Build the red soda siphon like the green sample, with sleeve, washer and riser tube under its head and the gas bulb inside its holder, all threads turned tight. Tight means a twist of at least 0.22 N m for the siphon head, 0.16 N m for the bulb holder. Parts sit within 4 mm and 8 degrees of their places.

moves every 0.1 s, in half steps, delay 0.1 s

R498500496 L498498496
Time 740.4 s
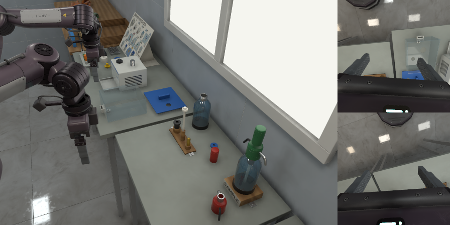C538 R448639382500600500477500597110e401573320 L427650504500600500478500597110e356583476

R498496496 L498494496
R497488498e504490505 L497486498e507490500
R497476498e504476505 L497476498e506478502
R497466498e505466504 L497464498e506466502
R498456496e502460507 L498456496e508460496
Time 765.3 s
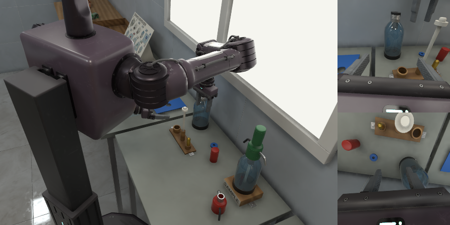C538 R549695498500600500439500579056e559594431 L505703515596521520520500402110e389636520

R541588456500502500500
R541588456
R539582459
R534570465501502498500
R526556472
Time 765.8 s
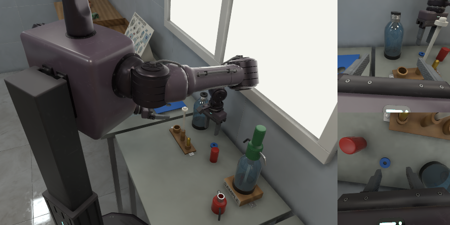C538 R560719487500600499439500580056e561606427 L505703514596521520520500402110e389636520

R517536480
R508520486
R502506494
hold
hold
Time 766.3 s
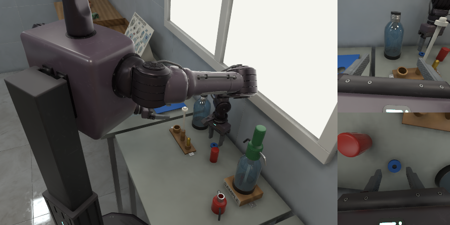C538 R564726483500600500440500580056e560609425 L505703514596521520520500402110e389636520

R498498499
hold
R497498500
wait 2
R498500499
hold
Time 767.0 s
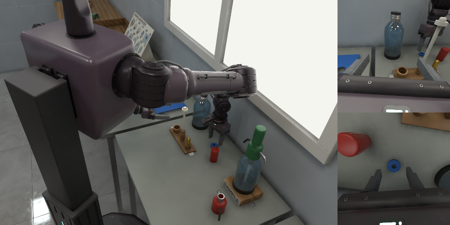C538 R564726484500600500440500580056e560609426 L505703514596521520520500402110e389636520

hold
R498506499
R498516499
R497524498
R497528498
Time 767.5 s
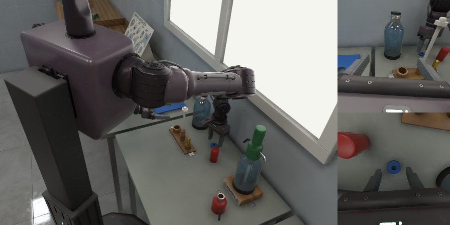C538 R564730484500600500440500580056e559611427 L505703514596521520520500402110e389636520

R497524498
R497516498
R500508497
hold
R498498499
